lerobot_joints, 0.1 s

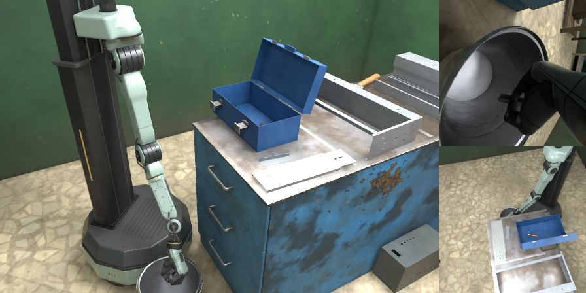R joints 38 10 33 -62 -23 13, 325 -327 237, -47 -51 -72, 88 -27 -38, 0, tips 24 46 129, 25 62 130, 8 55 76, -13 52 67. Torso joints 416. Camera 848 -1235 1642, -24 80 -55, 96 30 0
{"j1.pos": 38.3, "j2.pos": 9.9, "j3.pos": 32.5, "j4.pos": -61.8, "j5.pos": -23.4, "j6.pos": 13.0, "grip.pos": 0, "thumb_x.pos": 23.6, "thumb_y.pos": 45.8, "thumb_z.pos": 128.9, "index_x.pos": 25.2, "index_y.pos": 62.1, "index_z.pos": 130.4, "middle_x.pos": 8.3, "middle_y.pos": 54.7, "middle_z.pos": 75.7, "ring_x.pos": -13.4, "ring_y.pos": 52.3, "ring_z.pos": 66.6, "t1.pos": 415.7}

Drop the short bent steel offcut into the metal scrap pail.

{"j1.pos": 38.3, "j2.pos": 9.9, "j3.pos": 32.7, "j4.pos": -61.7, "j5.pos": -23.4, "j6.pos": 12.8, "grip.pos": 0, "thumb_x.pos": 25.7, "thumb_y.pos": 54.0, "thumb_z.pos": 124.9, "index_x.pos": 26.4, "index_y.pos": 55.2, "index_z.pos": 125.9, "middle_x.pos": 8.3, "middle_y.pos": 54.7, "middle_z.pos": 75.8, "ring_x.pos": -13.4, "ring_y.pos": 52.3, "ring_z.pos": 66.5, "t1.pos": 415.9}
